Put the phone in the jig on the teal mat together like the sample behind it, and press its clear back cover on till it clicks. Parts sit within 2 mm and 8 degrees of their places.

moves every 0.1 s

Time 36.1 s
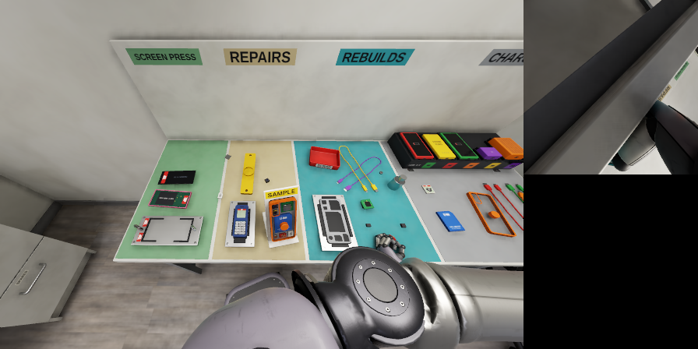C555 R614651295564508576424497565009t515523591i515553592m505537556r492536550e606572250 E479555

R496499498t499495500m500500504r500499504
R497499498m500500504r500499504
R497499498m500500504r500499503
R497496498r500499502
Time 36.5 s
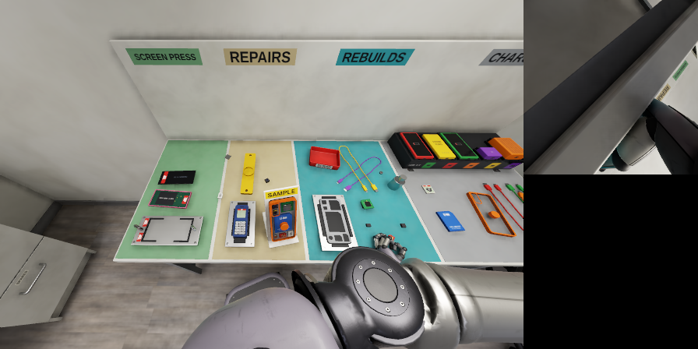C555 R613651294564508576424497565019t514517591i514561592m505536560r492535554e606572250 E479555

R496493498
R496487498r500500501
R496482499498500499500
R492482502491502498500
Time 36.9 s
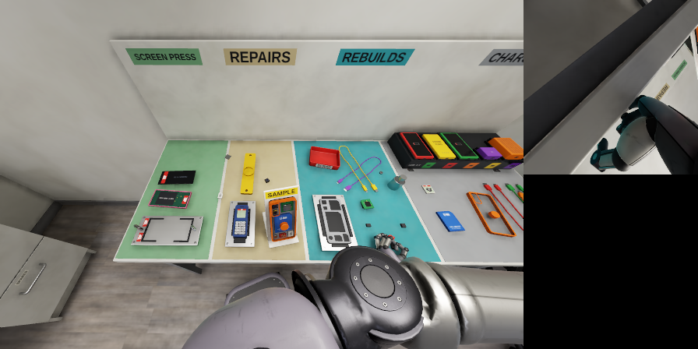C555 R612648293565508576424498565019t514517591i514562592m505536562r492534555e606568250 E479555

R487485506482503496500
R483488510474503495500
R481489512470502494500
R481490512467500494500
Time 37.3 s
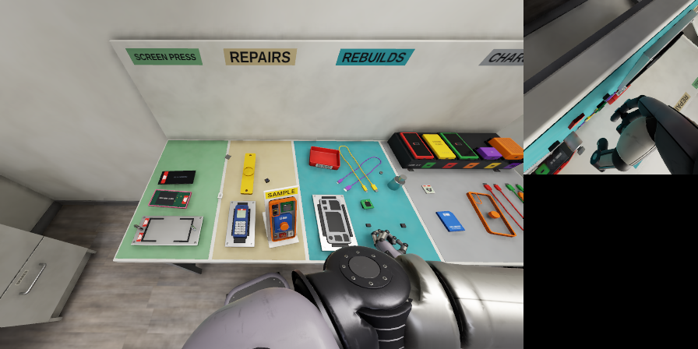C555 R608644295568524569427518566019t514517591i514562592m505536562r492534555e604553249 E479555

R482490512465498495500e481447500
R483491512462495496500e478447508
R484492511461493498500e475450518
R486493509460491500500
